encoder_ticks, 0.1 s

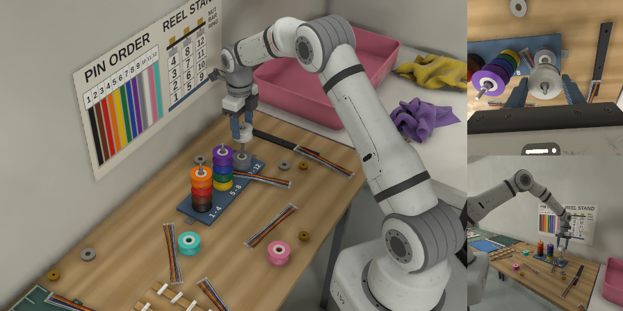R joints 80 50 77 -2 57 -24, 162 -619 925, -5 8 -100, -81 -59 -1, 55. Torso joints 549. Base. Camera 627 495 1896, -27 -70 -66, -93 36 1
2957,2622,2930,2020,2700,1770,55,549,0,0,2048

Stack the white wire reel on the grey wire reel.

2940,2699,2825,1975,2826,1805,51,549,0,0,2048
